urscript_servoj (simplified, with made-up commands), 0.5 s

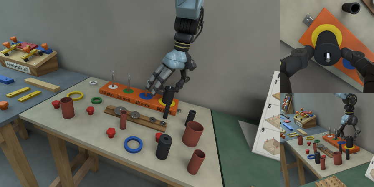R joints 57 50 26 86 -25 50 -137, 634 -488 105, -1 2 -100, -40 92 2, 48, tips 0 -36 176, 30 98 175, 0 34 178, -30 98 175. Torso joints 570. Camera 49 -370 384, 87 2 -49, 9 -99 12
servoj([0.9984, 0.8735, 0.4484, 1.5068, -0.4295, 0.8811, -2.3905])
rq_move(175)
set_thumb([0.000, -0.036, 0.176])
set_index([0.030, 0.098, 0.175])
set_middle([0.000, 0.034, 0.178])
set_ring([-0.030, 0.098, 0.175])
set_torso([0.570])

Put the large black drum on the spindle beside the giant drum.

rq_move(159)
set_thumb([0.000, -0.041, 0.176])
set_index([0.030, 0.122, 0.160])
set_middle([0.000, 0.040, 0.178])
set_ring([-0.030, 0.122, 0.160])
